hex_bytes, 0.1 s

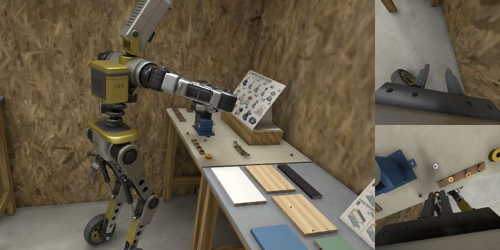R 112 544 1431, 0 100 0, 8 0 -100, 15. L -513 1028 1587, -44 89 13, 21 -4 98, 40. Base. Camera 1448, 4 36 93, 99 -11 0

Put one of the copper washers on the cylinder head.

8187386DE80D8029BCE48800800800800800800A38800800800
